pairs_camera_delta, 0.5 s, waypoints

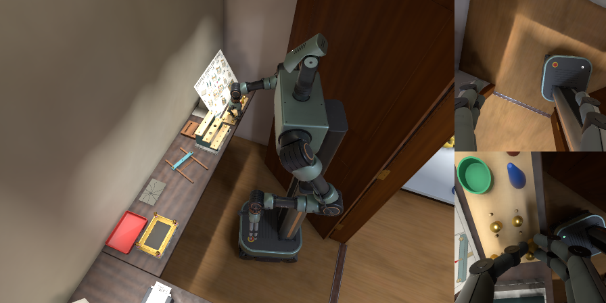R 49 -236 1985, -2 59 81, 89 38 -26, 6, tips 0 -11 145, 12 13 146, -12 12 146. L 130 373 1509, -2 66 75, 4 -75 66, 126, tips 0 75 145, 12 -74 147, -12 -74 147. Base. Camera 1513, 1 -59 -81

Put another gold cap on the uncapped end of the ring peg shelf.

R: position x=-19 y=+3 z=-57 rotation rx=-0.7 ry=+13.1 rz=+18.2 grip=-6 thumb thumb_x=+0 thumb_y=+4 thumb_z=-2 index index_x=+0 index_y=-5 index_z=-2 middle middle_x=+0 middle_y=-3 middle_z=-1 | L: position x=+0 y=+0 z=+0 rotation rx=+0.1 ry=+0.0 rz=+0.0 | base forward=+0 left=+0 turn_left=+0.0
